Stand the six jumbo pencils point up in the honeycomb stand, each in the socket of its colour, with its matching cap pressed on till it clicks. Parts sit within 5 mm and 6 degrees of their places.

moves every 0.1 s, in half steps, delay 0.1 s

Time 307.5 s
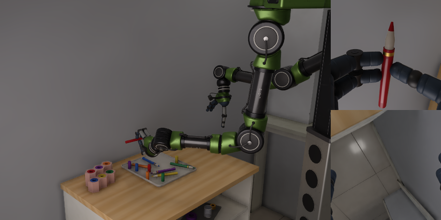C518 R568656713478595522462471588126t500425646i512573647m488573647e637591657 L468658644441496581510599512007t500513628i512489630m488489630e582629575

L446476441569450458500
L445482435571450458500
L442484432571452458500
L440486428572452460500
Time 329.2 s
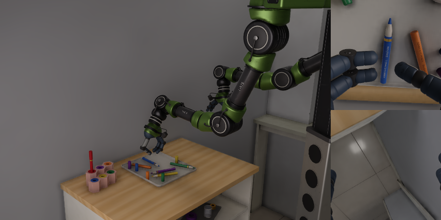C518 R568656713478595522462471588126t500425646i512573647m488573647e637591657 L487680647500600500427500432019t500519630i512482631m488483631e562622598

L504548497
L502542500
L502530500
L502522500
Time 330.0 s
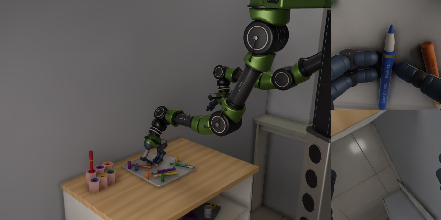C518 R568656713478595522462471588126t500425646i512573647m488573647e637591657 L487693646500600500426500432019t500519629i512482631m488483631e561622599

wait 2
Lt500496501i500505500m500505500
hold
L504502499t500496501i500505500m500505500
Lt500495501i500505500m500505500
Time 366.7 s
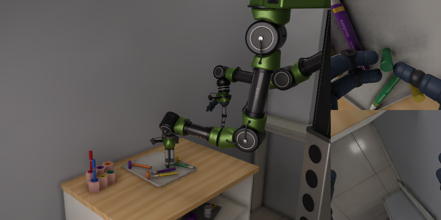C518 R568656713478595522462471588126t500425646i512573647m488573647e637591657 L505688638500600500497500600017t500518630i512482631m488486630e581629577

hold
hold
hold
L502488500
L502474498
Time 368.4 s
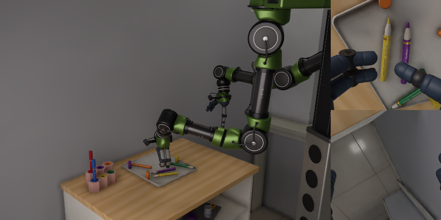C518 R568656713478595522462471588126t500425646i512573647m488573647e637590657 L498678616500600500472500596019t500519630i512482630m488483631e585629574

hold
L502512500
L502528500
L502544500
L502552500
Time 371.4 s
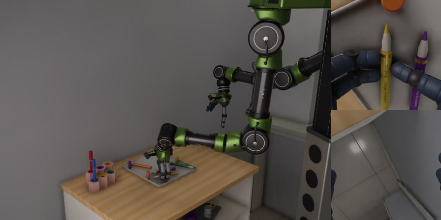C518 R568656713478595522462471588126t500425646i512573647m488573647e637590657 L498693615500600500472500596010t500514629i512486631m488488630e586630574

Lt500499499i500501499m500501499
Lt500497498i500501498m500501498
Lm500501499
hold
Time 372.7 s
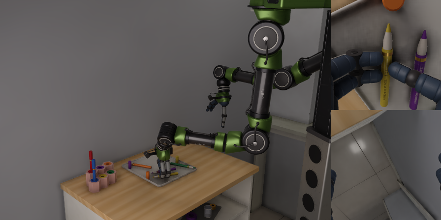C518 R568656713478595522462471588126t500425646i512573647m488573647e637591657 L498691615500600500472500596005t500511628i512489630m488490630e586630574

L502474498m500502500
L502470500t500499500i500502500
L502468500500500502500t500497501i500504501m500503501
Lm500504501
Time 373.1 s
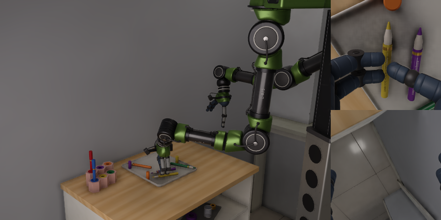C518 R568656713478595522462471588126t500425646i512573647m488573647e637591657 L498687615500600500472500596001t500510628i512491629m488492630e586630573

Lt500497501i500504501
Lt500499500i500501500m500501500
Lt500498499i500502499m500501499
Lt500500499i500499499m500499499
Lt500506500i500494500m500494500
Lt500511501i500489501m500489501
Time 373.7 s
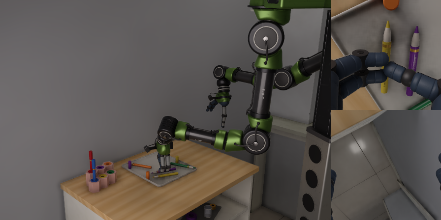C518 R568656713478595522462471588126t500425646i512573647m488573647e637591657 L498685615499600500472500596000t500507628i512494630m488495630e587630573

Lt500511501i500489501m500489501
hold
Lm500496500
hold
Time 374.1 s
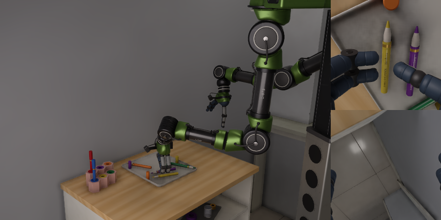C518 R568656713478595522462471588126t500425646i512573647m488573647e637591657 L498685615499600500472500596017t500518629i512483631m488484631e587630573

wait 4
L502486500500500502500
L504472499501498504500
L504450499500496502500
L504442499500492498500
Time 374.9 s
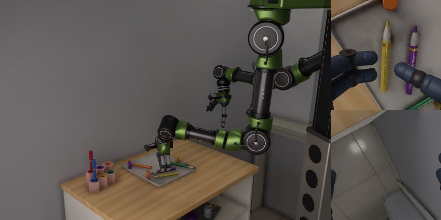C518 R568656713478595522462471588126t500425646i512573647m488573647e637591657 L498683615498600500472500596019t500518629i512482631m488483631e587630573

L502462500
L502494500499496496500
L502510498
L502508498
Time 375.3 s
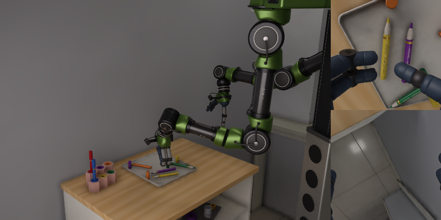C518 R568656713478595522462471588126t500425646i512573647m488573647e637591657 L498677615499600500469500595019t500518629i512482631m488483631e587630573

hold
hold
L504512499502500502500
L502528500
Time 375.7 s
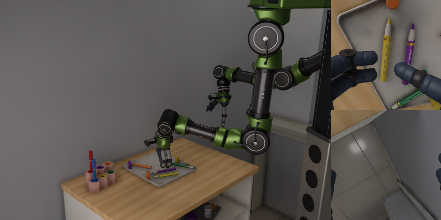C518 R568656713478595522462471588126t500425646i512573647m488573647e637591657 L498678615500600500469500595019t500518629i512482631m488483631e586630573

L502544500
L502552498500498500500
L502550498
L504542499
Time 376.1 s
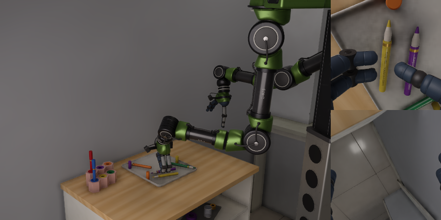C518 R568656713478595522462471588126t500425646i512573647m488573647e637591657 L498686615500600500468500595019t500518629i512482631m488483631e587630573

L502530500
L502522500
L502514500
L502510500
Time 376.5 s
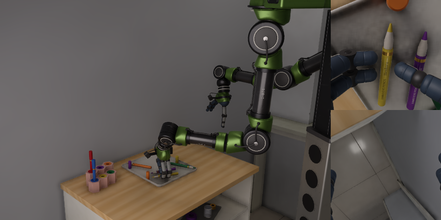C518 R568656713478595522462471588126t500425646i512573647m488573647e637591657 L498692615500600500468500595019t500518629i512482631m488483631e587630573

hold
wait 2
L504502497t500496501i500505500m500505500
L504504497
Lt500496501i500505500m500505500
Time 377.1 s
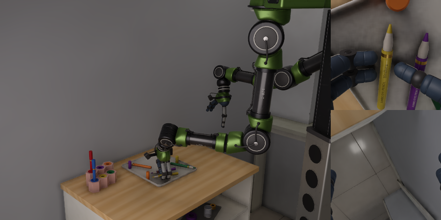C518 R568656713478595522462471588126t500425646i512573647m488573647e637590657 L498693615500600500468499595017t500518629i512483631m488483631e587630573

Lt500496501i500505500m500505500
L504504497t500496501i500505500m500505500
Lt500500501i500501499m500501499
L504506497t500498498i500502498m500502498
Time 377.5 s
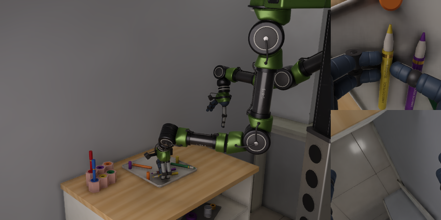C518 R568656713478595522462471588126t500425646i512573647m488573647e637590657 L498693615499600501468499595008t500513629i512488631m488488631e587629573

hold
L504504497t500497498i500503498m500503498
L504500497m500503499
L504498497
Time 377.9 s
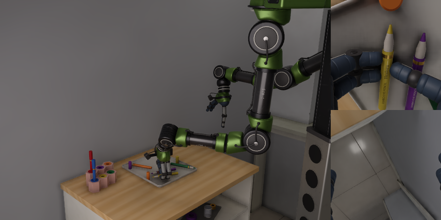C518 R568656713478595522462471588126t500425646i512573647m488573647e637590657 L498693615500600501468499595008t500513628i512488630m488489630e587630573

L504496497
L502492498
L502488498
L502490500
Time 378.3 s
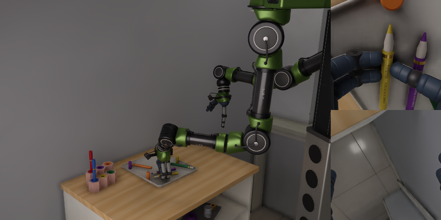C518 R568656713478595522462471588126t500425646i512573647m488573647e637591657 L498693615500600500468500595007t500513628i512488630m488489630e587630573

hold
hold
hold
L502480498
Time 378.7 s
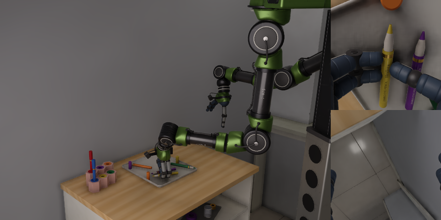C518 R568656713478595522462471588126t500425646i512573647m488573647e637591657 L498692615500600500468500595005t500512628i512489630m488490630e587630573

L502460498
L500432498500502502500t500499500
L495414497503504506500t500499500i500501500
L478408492508512519500t500499502i500502501m500502501
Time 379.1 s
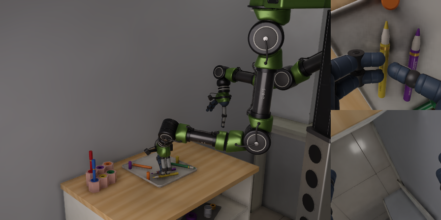C518 R568656713478595522462471588126t500425646i512573647m488573647e637591657 L498686615500600500468499595003t500510627i512491629m488491630e587630573

L478434490508514519500t500498502i500503501m500504501
L484466493t500497502i500503501
Lt500496501i500504501m500503500
Lt500499499i500501500
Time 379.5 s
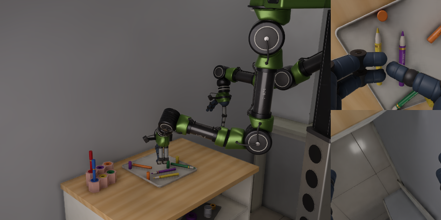C518 R568656713478595522462471588126t500425646i512573647m488573647e637591657 L495674614491599504475493597000t500509629i512493630m488494631e588630573

Lt500497498i500503499m500503499
hold
Lt500502500i500497500m500498500
Lt500509501i500491501m500490501
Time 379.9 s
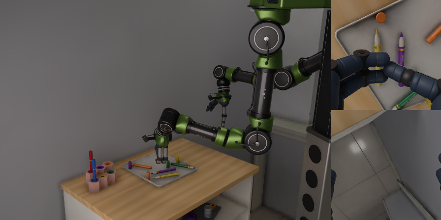C518 R568656713478595522462471588126t500425646i512573647m488573647e637590657 L494674614491599504475493597000t500506628i512496630m488496630e588630573

Lt500512501i500487501m500487501
Lm500489500
Li500494500
hold
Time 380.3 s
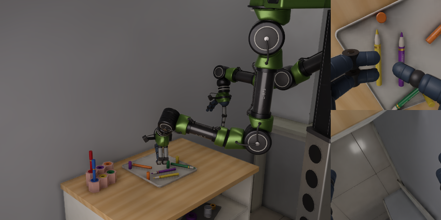C518 R568656713478595522462471588126t500425646i512573647m488573647e637591657 L495674614491599504475493597016t500517630i512484631m488484631e588630573

Lt500501500
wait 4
L516498497499496496500
L530500496496492491500
L546504493493486487500
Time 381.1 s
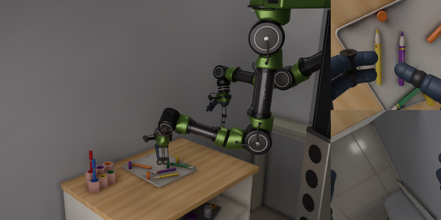C518 R568656713478595522462471588126t500425646i512573647m488573647e637590657 L496674614492600504474494596019t500519630i512483631m488483630e588630573

L548508493493484485500
L538516495496488489500
L520522496
L508518499
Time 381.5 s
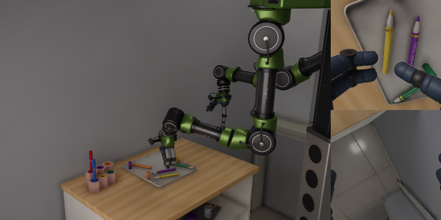C518 R568656713478595522462471588126t500425646i512573647m488573647e637591657 L503676613499600500466499594019t500519630i512483631m488483630e591629572

hold
L502502500
hold
hold
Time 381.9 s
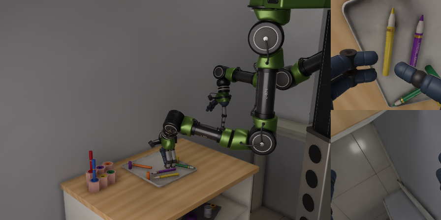C518 R568656713478595522462471588126t500425646i512573647m488573647e637590657 L503678613500600500466500594019t500519630i512483631m488483630e592629572

L502502500
L498510502504500501500
L499520504
L498530502504500501500
L500538500
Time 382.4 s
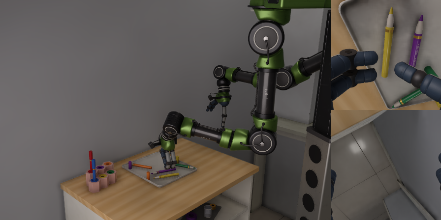C518 R568656713478595522462471588126t500425646i512573647m488573647e637590657 L503680614500600502466498594019t500519630i512483631m488483630e592629572

L502544500
L502540500
L502534500
L502522498
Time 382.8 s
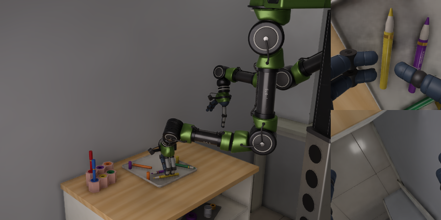C518 R568656713478595522462471588126t500425646i512573647m488573647e637590657 L502687614499600502466497594019t500519630i512483631m488483630e592629572

L502514498
hold
L502502500
L500498502
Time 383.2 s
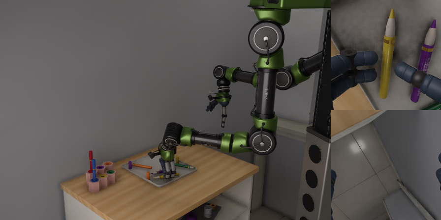C518 R568656713478595522462471588126t500425646i512573647m488573647e637590657 L502691614499600503466497594019t500519630i512483631m488483630e592629572

L501498504
L499498506
L499498506
L499500504
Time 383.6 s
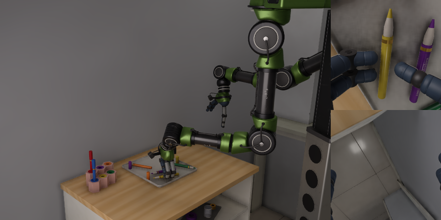C518 R568656713478595522462471588126t500425646i512573647m488573647e637590657 L502691615499600503466497594019t500519630i512483631m488483630e591629572

L500502502
L502504500
L502506500
L502506500
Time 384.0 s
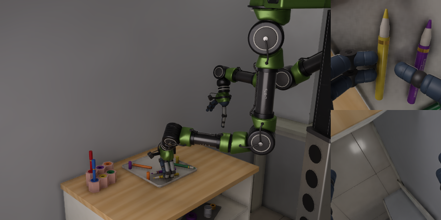C518 R568656713478595522462471588126t500425646i512573647m488573647e637590657 L502691615499600502466497594019t500519630i512483631m488483630e591629572

L502508500
hold
hold
hold
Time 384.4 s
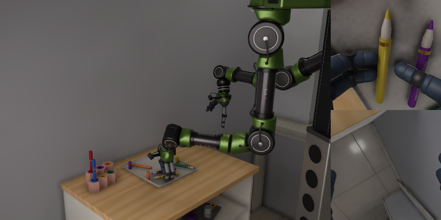C518 R568656713478595522462471588126t500425646i512573647m488573647e637590657 L502693616499600503466497594018t500518629i512483631m488483630e591629572

L504502497t500495500i500505500m500505500
hold
Li500505500
Lt500496501i500505500m500505500
Lt500501501i500505500m500505500
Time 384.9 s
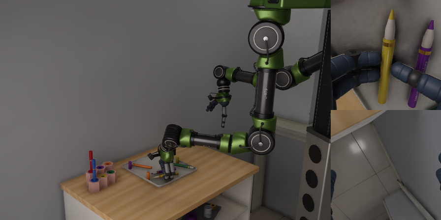C518 R568656713478595522462471588126t500425646i512573647m488573647e637590657 L502693615499600503466497594010t500514629i512487631m488487631e591629572

Lt500499500i500501500m500501500
Lt500498498i500501498m500501498
Lt500496498i500501498
Lt500496498i500502498m500502498
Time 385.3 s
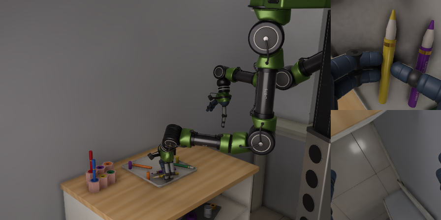C518 R568656713478595522462471588126t500425646i512573647m488573647e637590657 L502693615499600503466497594008t500513629i512488630m488488630e591629572

L502498500
L504496497
L504492497
L502490498
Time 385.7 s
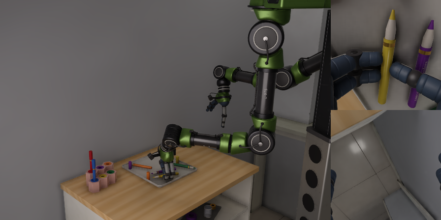C518 R568656713478595522462471588126t500425646i512573647m488573647e637590657 L502693615499600503466497594007t500512628i512488630m488488630e591629572

L502486500
L502482500
L502478500
L502474500
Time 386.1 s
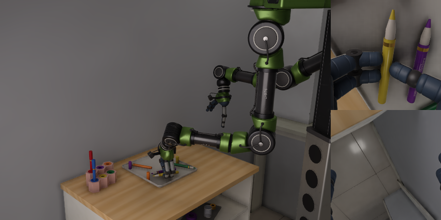C518 R568656713478595522462471588126t500425646i512573647m488573647e637590657 L502691615499600503466497594007t500512628i512488630m488488630e591629572

L502468500
L500456498500502502500
L495444497503504504500
L478426492507512515500
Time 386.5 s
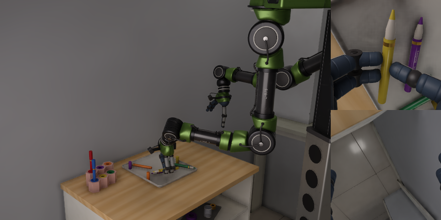C518 R568656713478595522462471588126t500425646i512573647m488573647e637590657 L502685615499600503466497594007t500512628i512488630m488488630e591629572

L455418486512524532500
L427428479516536552500
L406446475519544568500
L393460473519542578500
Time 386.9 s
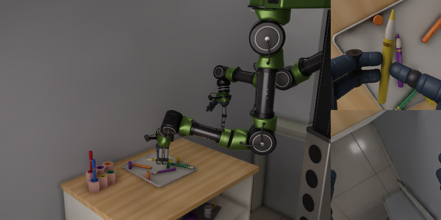C518 R568656713478595522462471588126t500425646i512573647m488573647e637590657 L492672613479597512483485597007t500512628i512488630m488488630e591629572

L387466473516536584500
L385466471513528589500
L385466471511522590500
L386464469509516590500
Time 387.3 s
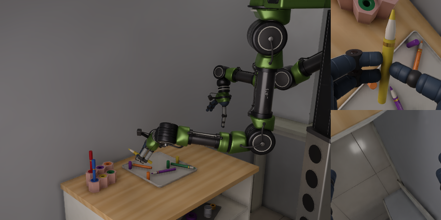C518 R568656713478595522462471588126t500425646i512573647m488573647e637590657 L471666609439574529515475596007t500512628i512488630m488488630e589630573

L385462465505510589500
L389462460500500587500
L391464460498494584500
L401474462494490576500
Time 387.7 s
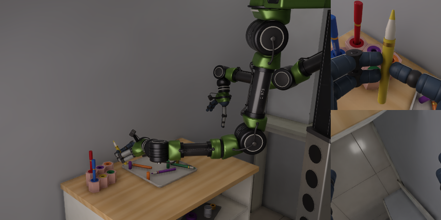C518 R568656713478595522462471588126t500425646i512573647m488573647e637590657 L450659603412533535531485594007t500512628i512488630m488488630e580629573

L414484465492488565500
L445498476492490544500
L473508487
L495510495498496509500
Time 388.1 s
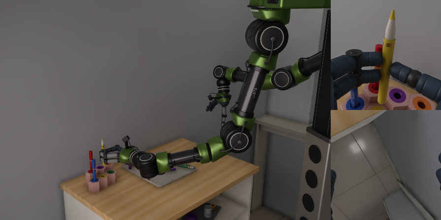C518 R568656713478595522462471588126t500425646i512573647m488573647e637591657 L436656598404502528528499596007t500512628i512488630m488488630e567627571

L502504500
hold
hold
hold
